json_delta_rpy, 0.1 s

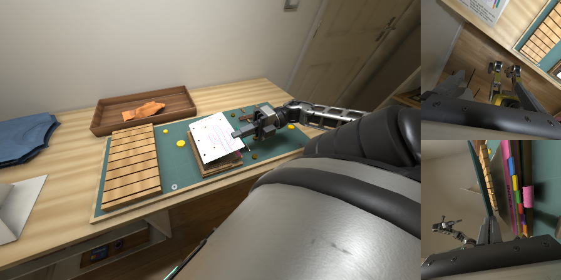R 280 -319 107, 36 91 -20, -7 -19 -98, 1. L 298 248 364, 0 0 -100, 0 -100 0, 110. Base. Head -41 48. Camera 100 -52 427, 51 -45 -74, -66 -75 0

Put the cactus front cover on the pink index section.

{"right": {"grip": 0.00}}
